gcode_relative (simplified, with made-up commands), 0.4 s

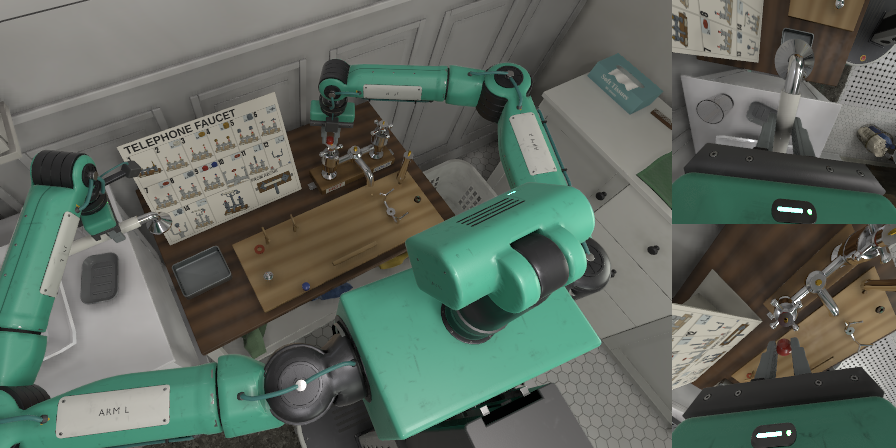R 663 -48 236, -1 1 -100, -39 -92 -1, 20. L 506 498 343, 0 0 -100, -99 -13 0, 23. Base. Camera -6 270 1141, 41 -23 -88, -38 -92 7

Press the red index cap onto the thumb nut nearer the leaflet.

T1 G91 G1 X14.2 Y-13.8 Z0.0 A0.0 B0.0 C0.0 S0.0
T2 G91 G1 X0.0 Y0.0 Z0.0 A0.0 B0.0 C0.0 S0.0
